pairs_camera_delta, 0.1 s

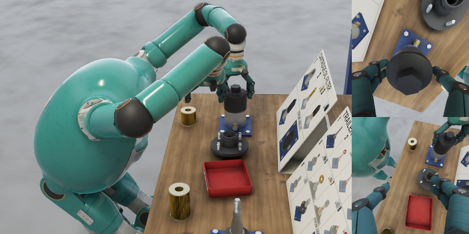R 86 -61 1457, -9 49 87, 97 -15 18, 85, tips 0 -52 145, 12 50 147, -12 50 147. L 214 -76 1737, 5 89 46, -95 18 -25, 90, tips 0 54 145, 12 -53 147, -12 -53 146. Base. Camera 870, -5 -89 -46

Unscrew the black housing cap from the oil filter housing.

R: position x=+0 y=+0 z=+0 grip=+1 thumb thumb_x=+0 thumb_y=+0 thumb_z=+0 index index_x=+0 index_y=+0 index_z=+0 middle middle_x=+0 middle_y=+0 middle_z=+0 | L: position x=+0 y=+0 z=+0 rotation rx=+1.3 ry=+25.3 rz=+13.1 grip=+1 thumb thumb_x=+0 thumb_y=+0 thumb_z=+0 index index_x=+0 index_y=+0 index_z=+0 middle middle_x=+0 middle_y=+0 middle_z=+0
